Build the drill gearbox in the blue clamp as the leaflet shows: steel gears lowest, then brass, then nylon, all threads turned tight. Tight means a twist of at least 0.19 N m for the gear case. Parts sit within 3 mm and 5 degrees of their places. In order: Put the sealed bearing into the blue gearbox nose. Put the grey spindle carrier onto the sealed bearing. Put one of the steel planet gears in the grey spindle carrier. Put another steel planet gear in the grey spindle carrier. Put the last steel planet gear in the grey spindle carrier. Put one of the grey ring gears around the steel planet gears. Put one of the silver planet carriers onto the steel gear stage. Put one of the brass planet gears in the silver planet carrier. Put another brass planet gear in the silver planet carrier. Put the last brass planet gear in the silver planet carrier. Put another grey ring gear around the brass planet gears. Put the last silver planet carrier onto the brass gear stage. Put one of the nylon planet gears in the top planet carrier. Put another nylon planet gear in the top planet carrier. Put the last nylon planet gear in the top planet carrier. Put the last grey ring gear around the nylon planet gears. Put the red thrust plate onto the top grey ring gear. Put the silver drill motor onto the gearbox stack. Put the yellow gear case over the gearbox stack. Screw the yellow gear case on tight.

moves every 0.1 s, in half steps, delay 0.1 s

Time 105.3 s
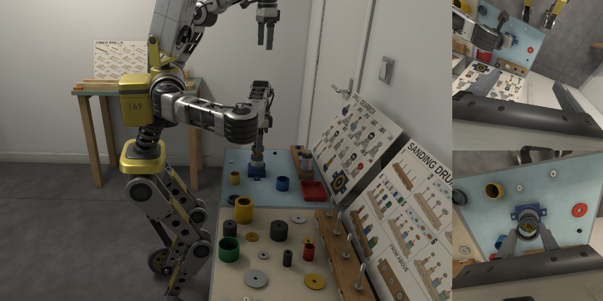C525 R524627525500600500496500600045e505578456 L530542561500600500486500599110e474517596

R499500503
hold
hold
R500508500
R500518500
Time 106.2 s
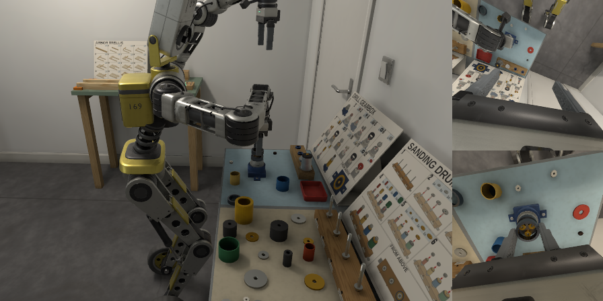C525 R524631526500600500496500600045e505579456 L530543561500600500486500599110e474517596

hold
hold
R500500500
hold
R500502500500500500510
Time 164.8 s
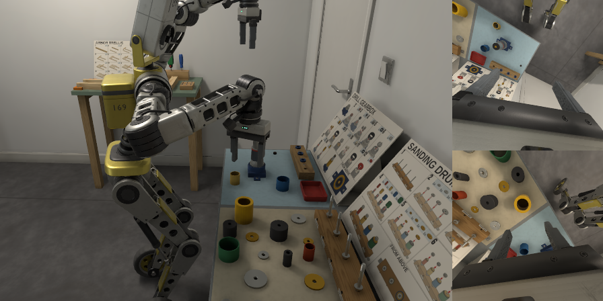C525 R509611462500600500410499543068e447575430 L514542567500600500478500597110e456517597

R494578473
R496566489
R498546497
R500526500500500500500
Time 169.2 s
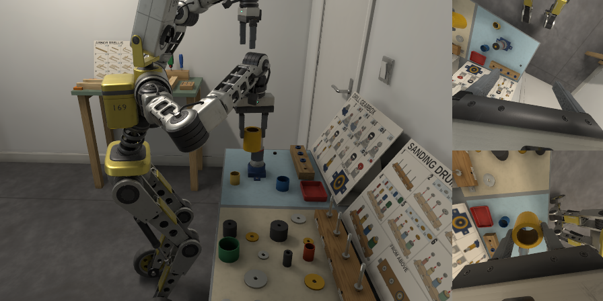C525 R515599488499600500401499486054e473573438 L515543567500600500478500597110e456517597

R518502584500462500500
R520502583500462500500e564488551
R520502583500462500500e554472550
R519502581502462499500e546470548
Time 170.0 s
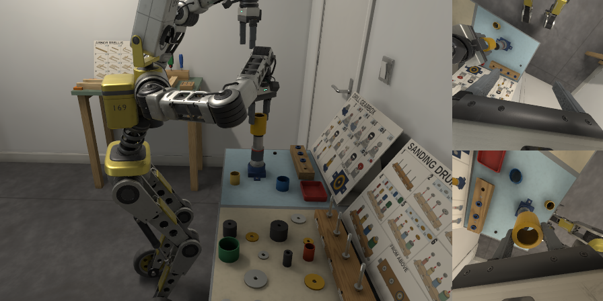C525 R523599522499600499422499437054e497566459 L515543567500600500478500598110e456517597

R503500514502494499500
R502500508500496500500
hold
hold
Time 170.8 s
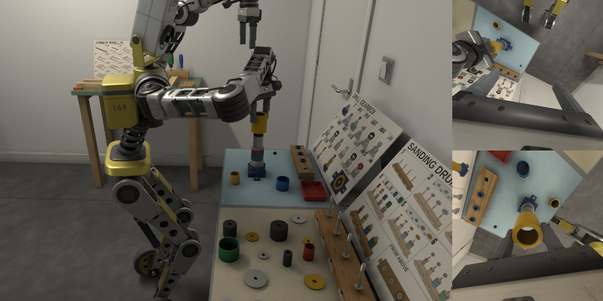C525 R524600526500600500427500432054e498564462 L514543567500600500478500597110e456517597

R500524500
R499540498
R500554500
R500554500
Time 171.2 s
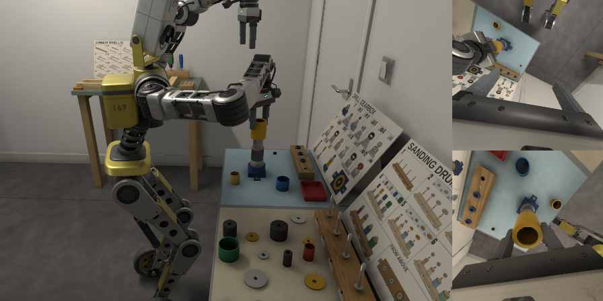C525 R524606526500600500427500432054e498567461 L514543567500600500478500597110e456517597

R500544500
R500532500
R500524500
R500524500
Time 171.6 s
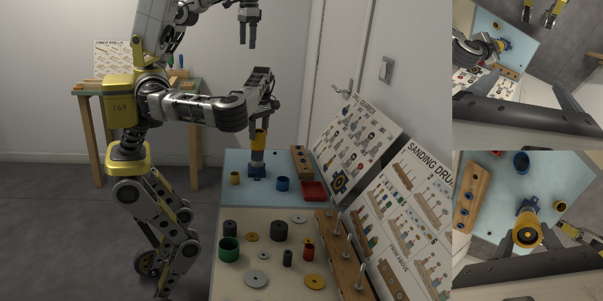C525 R524616526500600500427500432054e498571460 L515543567500600500478500597110e456517597

R500530500
R500534500
R500536500e498506497
R500534500
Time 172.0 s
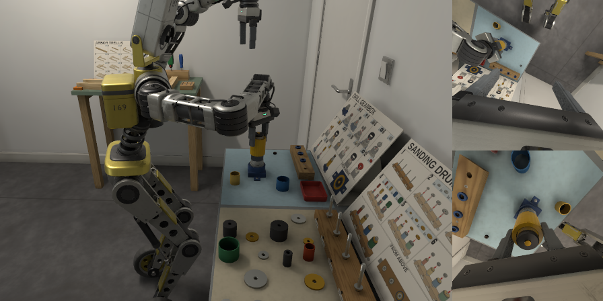C525 R524623526500600500427500432054e498573459 L515543567500600500478500597110e456517597

R500528500
R500522500
R500516500
R500508500
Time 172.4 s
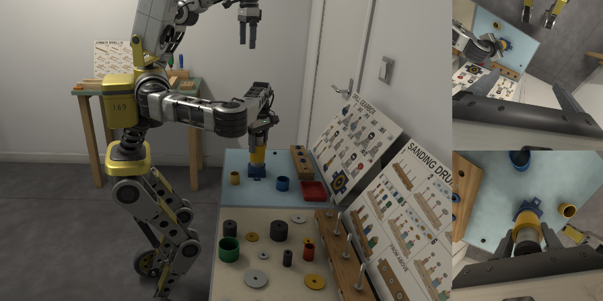C525 R524629526500600500427500432054e498575459 L515543567500600500478500597110e456517597

R500504500
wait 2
R500504500500540500500
R500504500500582500500
R500504500500600500500
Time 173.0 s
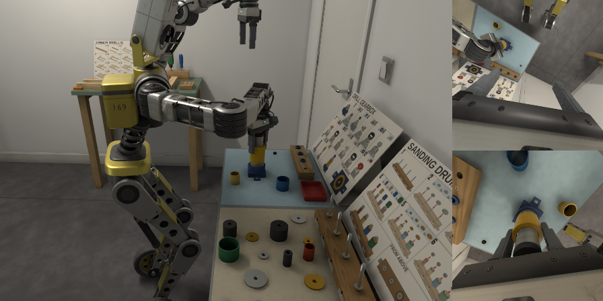C525 R524629526500600500420500440054e498575459 L514543567500600500478500597110e456516597

R500504500500602500500e500500500
R500504500500602500500
R500504500500602500500
R500504500500602500500e498498501
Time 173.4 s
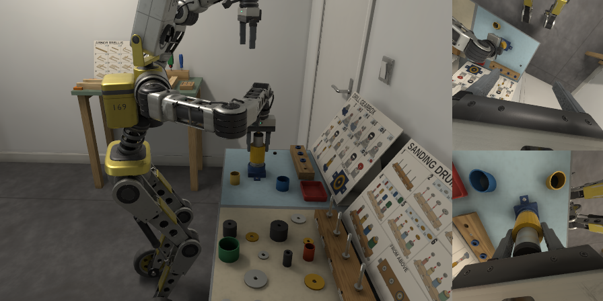C525 R524629526500600500400500510054e498576459 L514542567500600500478500597110e456516597

R500504500500600500500
R500504500500600500500
R500504500500602500500
R498504501500602500500e499498498
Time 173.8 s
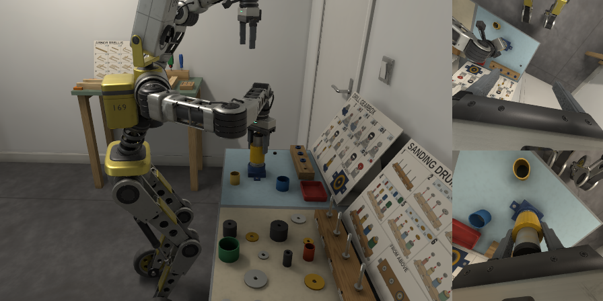C525 R524629526500600500433500574054e498575459 L514542567500600500478500597110e456517597

R498504501500602500500
R498504501500602500500
R498504501500602500500
R498504501500600500500e499498498
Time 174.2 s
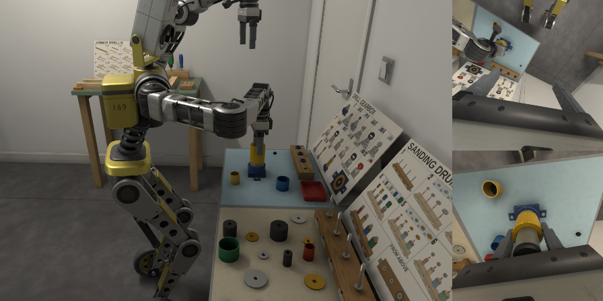C525 R524629526500600500501500600054e498575459 L514543567500600500478500598110e456516597

R498504501500600500500
R498504501500602500500
R498504501500602500500
R498504501500602500500e500496504
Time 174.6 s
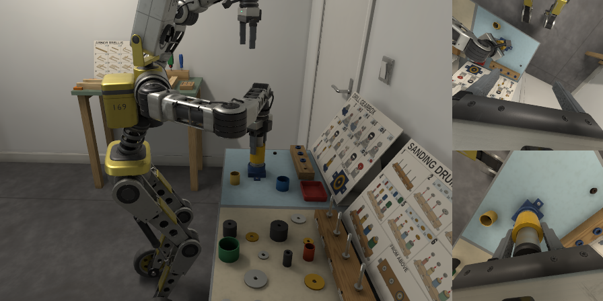C525 R524629526500600500568500573054e498575459 L514543567500600500478500597110e456516598

R498504501500594500500
R498504501500560500500
hold
hold
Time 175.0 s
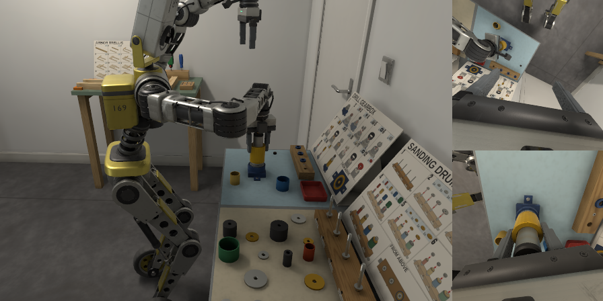C525 R524629526500600500598500520054e497575459 L514542567500600500478500597110e456518597

hold
R499502503500502500512
R499500503500494500500
R500498500500456500500
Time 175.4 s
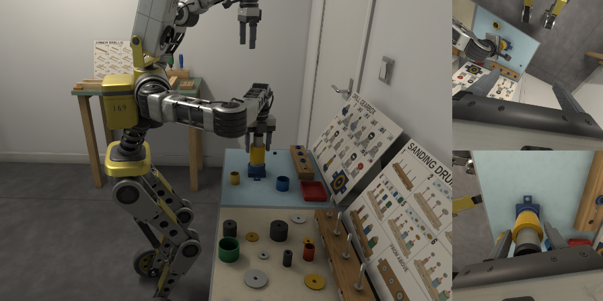C525 R524630526500600500598500518066e498575459 L514543567500600500478500597110e456517597

R500498500500416500500
R500500500500398500500e500498500
R500500500500394500500
R500500500500394500500
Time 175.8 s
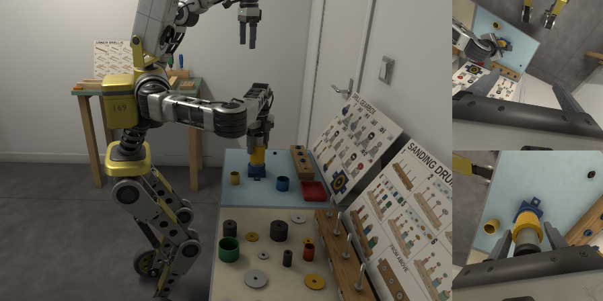C525 R524629526500600500570500571066e498575459 L515543567500600500478500598110e456517597

R500500500500394500500
R500500500500394500500e500496500
R500500500500394500500
R500500500500394500500
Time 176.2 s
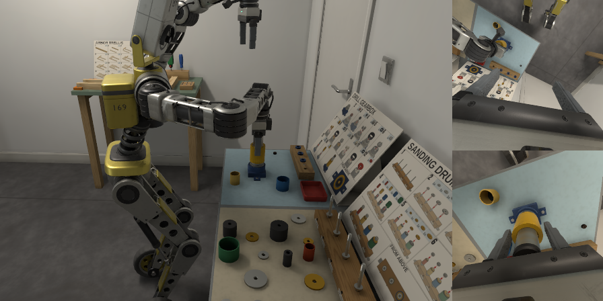C525 R524629526500600500509500600066e498575459 L515543567500600500478500598110e456517597

R500502500500394500500
R502500499500394500500
R500500500500394500500e500498500
R500500500500394500500
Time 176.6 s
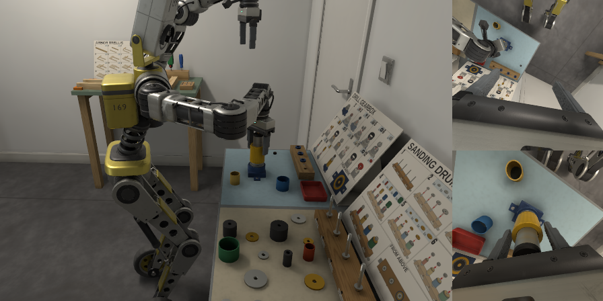C525 R524629526500600501429500570066e498576459 L515542567500600500478500597110e456516597

R500500500500392500500
R500500500500392500500
R500500500500394500500e499496503
R500500500499394498500
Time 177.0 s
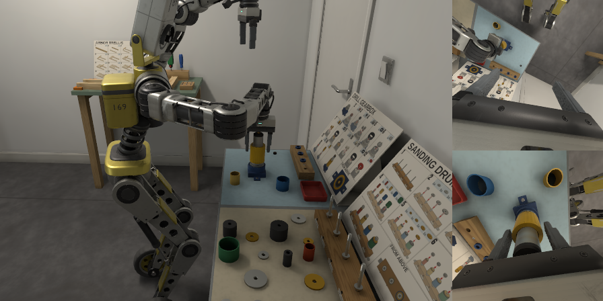C525 R524629526499600500400499498066e498576459 L515542567500600500478500597110e456516597

R500500500499394498500
R500500500500394500500
R500500500500394500500e500500500
R500500500500394500500
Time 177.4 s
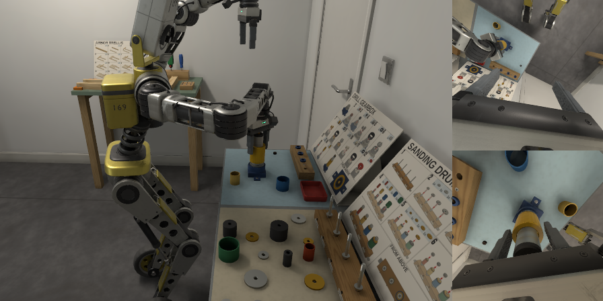C525 R524629526500600500430500428066e498576459 L515543567500600500478500597110e456517597

R500500500500394500500
R500500500500394500500e498498501
R500500500500392500500
R500500500500392500500
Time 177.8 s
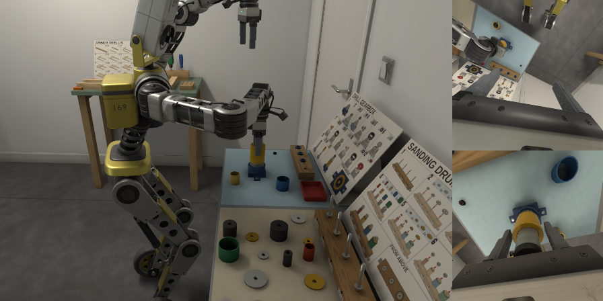C525 R524629526500600500502500400066e498576459 L514543567500600500478500597110e456517597

R500500500500402500500
R500500500500438500500
hold
R500500500500496500500
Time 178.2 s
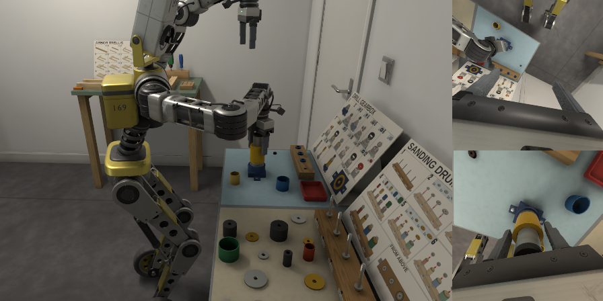C525 R524629526500600500555500416066e498576459 L515543567500600500478500597110e456517597

hold
hold
R500500500500500500460
R500500500500500500460
R499500498500500500460
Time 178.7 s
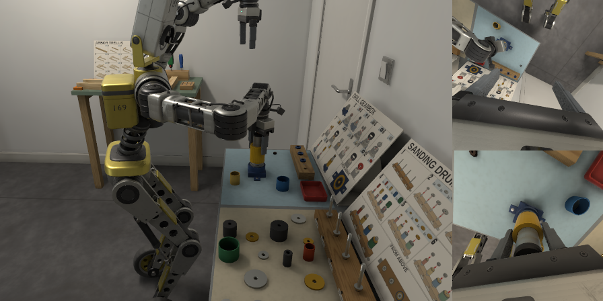C525 R524629526500600500557500418054e498576459 L515543567500600500478500598110e456517597

R500500500500500500490
R500500500500508500490e499492498
R500500500500544500490
R500500500500584500500
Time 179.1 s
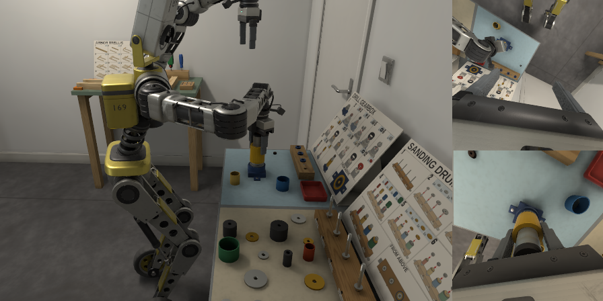C525 R524629526500600500555500416054e498576459 L515543567500600500478500598110e456517597

R499500498500604500500
R500500500500606500500
R500500500500606500500e497498499
R500500500500606500500
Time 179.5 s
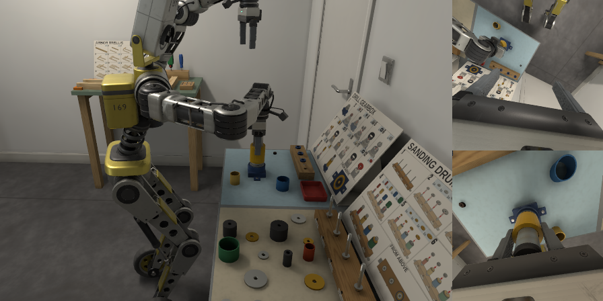C525 R524629526500600500480500402054e498576459 L515542567500600500478500597110e456517597

R500500500500608500500
R500500500500608500500e499496498
R500500500500606500500
R500500500500606500500
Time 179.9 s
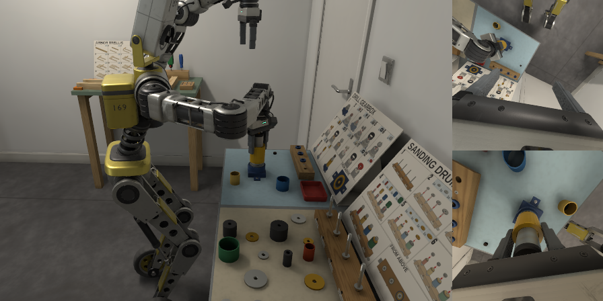C525 R524629526500600500422500438054e498576459 L515543567500600500478500598110e456517597

R500500500500606500500
R500500500500606500500e500498500
R500500500500608500500
R500500500500608500500
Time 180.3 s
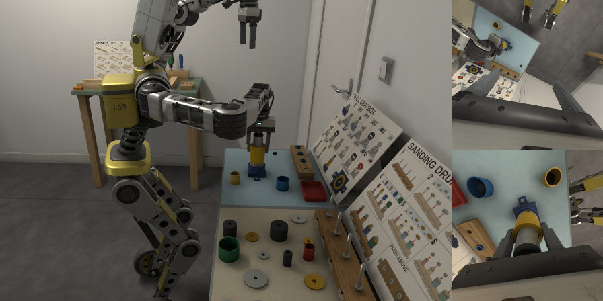C525 R524629526500600500402500521054e498576459 L515542567500600500478500597110e456516597

R500500500500606500500e499496503
R500500500500606500500
R500500500500606500500
R500500500500606500500
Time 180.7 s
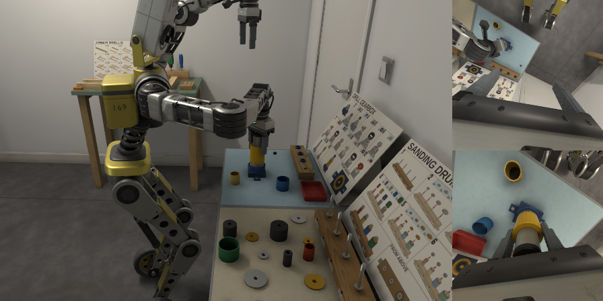C525 R524630526500600500446500584054e497575459 L515543567500600500478500597110e456517597

R500500500500608500500e499498498
R500500500500608500500
R500500500500606500500
R500500500500606500500e499498498
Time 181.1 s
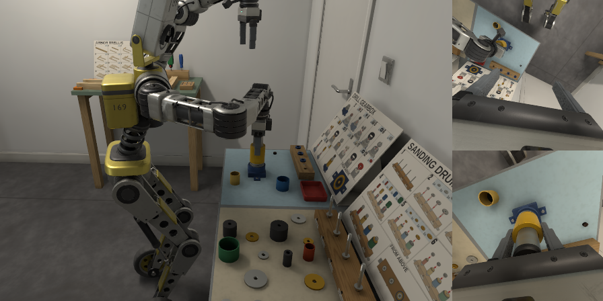C525 R524630526500600500522500597054e497575459 L515543567500600500478500597110e456517597

R500500500500608500500
R500500500500608500500
R500500500500606500500e499498498
R500500500500598500500
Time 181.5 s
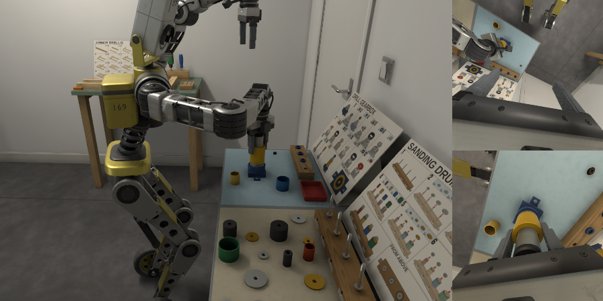C525 R524630526500600500580500561054e498576459 L515543567500600500478500597110e456516597

R500500500500562500500
R500500500500524500500
hold
hold
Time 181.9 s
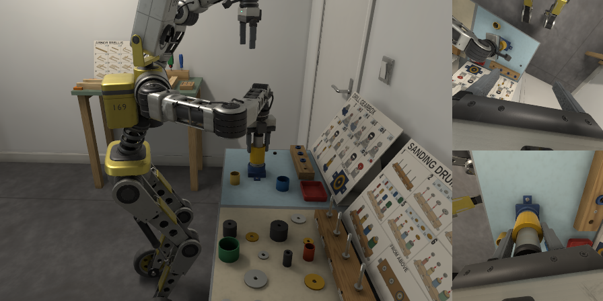C525 R524630526500600500598500518054e498575459 L515543567500600500478500597110e456516597

R500500500500500500512
hold
hold
hold
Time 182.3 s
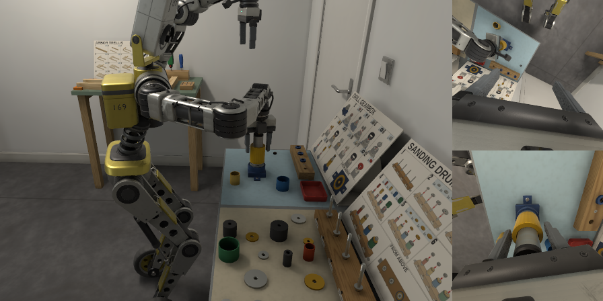C525 R524630526500600500598500517066e498575459 L515543567500600500478500597110e456516597

R500500500500492500500
R500500500500456500500
R500500500500416500500
R499500498500398500500e499496503
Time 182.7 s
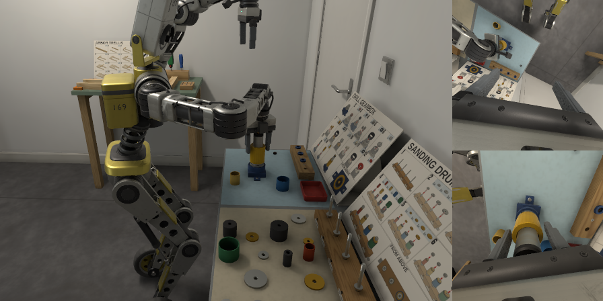C525 R524630526501600500595500530066e498576459 L515543567500600500478500597110e456516597

R499500498500394500500
R500498500500394500500
R500500500500394500500
R500500500500392500500e500500500
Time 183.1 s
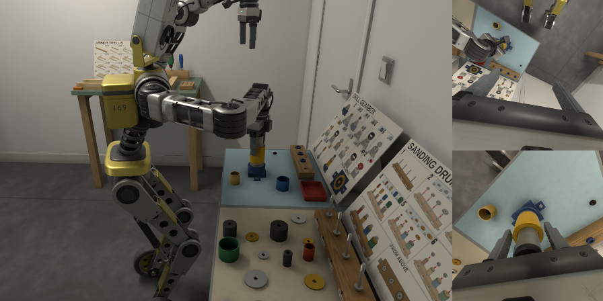C525 R524630526500600500547499588066e497575459 L514543567500600500478500597110e456517597

R500500500500392500500
R500500500500394500500
R500500500498394501500e501496502
R500500500500394500500
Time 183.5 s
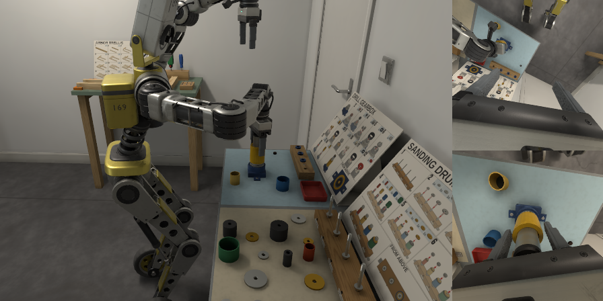C525 R524630526500600501470499595066e497576459 L515543567500600500478500597110e456517597

R501500502500394500500
R500500500500392500500
R500500500500392500500e500498500
R500500500500394500500
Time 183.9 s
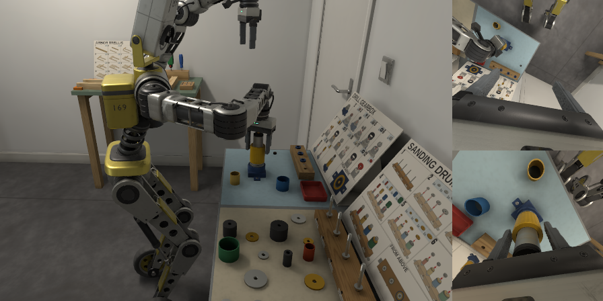C525 R524630526500600500407500537066e498576459 L515543567500600500478500597110e456517597

R500500500500394500500
R500500500500394500500
R500500500500394500500e499498498
R500500500500392500500
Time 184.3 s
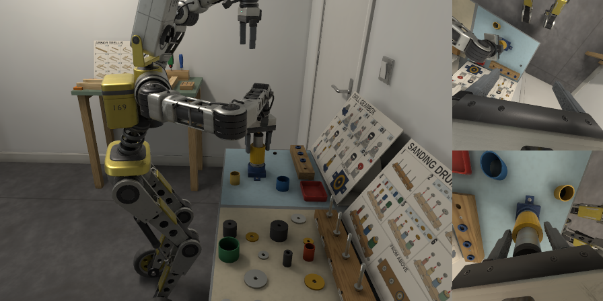C525 R524630526499600500408500460066e498576459 L515543567500600500478500597110e456517597

R500500500500392500500
R500500500500394500500
R500500500500394500500e497498499
R500500500500394500500
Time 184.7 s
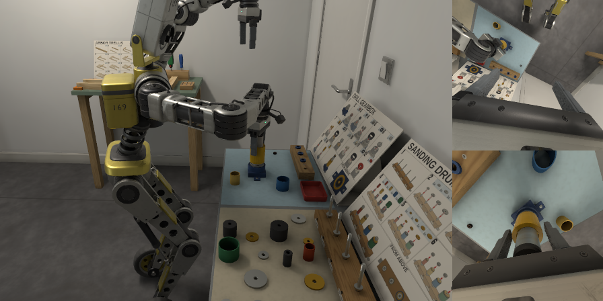C525 R524630526499600500455499411066e498576459 L515543567500600500478500597110e456516597

R500500500500394500500
R500500500502392499500e499500498
R500500500502400499500
R500500500500438500500
